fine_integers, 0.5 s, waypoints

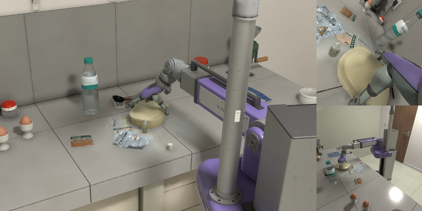R 620 297 36, 10 -11 -99, 34 94 -7, 93, tips 26 -23 117, 27 140 92, 2 126 109, -8 26 68, -18 29 64. Camera -997 510 906, 88 -13 -46, -14 -99 2
61998,29708,3621,5103,29748,-1422,9310,2555,-2282,11702,2664,14025,9205,244,12644,10908,-762,2602,6791,-1844,2877,6414

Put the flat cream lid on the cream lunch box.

61973,29564,3912,5270,29731,-1325,9310,2506,-2187,11717,2652,14035,9184,315,12149,11106,-810,2599,6823,-1699,2906,6379
